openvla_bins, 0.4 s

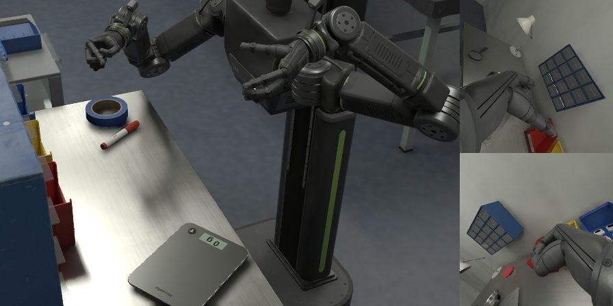R -286 -209 1658, 30 66 -69, -95 11 -30, 0, tips 21 39 70, 14 44 106, 5 37 67, -8 33 60, -19 32 54. L 31 -155 1309, -100 5 1, -4 -82 57, 81, tips 13 10 103, 18 -89 104, 3 -89 105, -11 -90 102, -24 -88 86. Camera 1104, 3 -80 -60

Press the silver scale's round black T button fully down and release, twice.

135 140 123 130 118 132 0 127 127 128 129 126 127 128 128 126 128 128 125 128 128 127 128 128 128 128 128 128 255 128 128 128 128 128 128 128 128 128 128 128 128 128 128 128
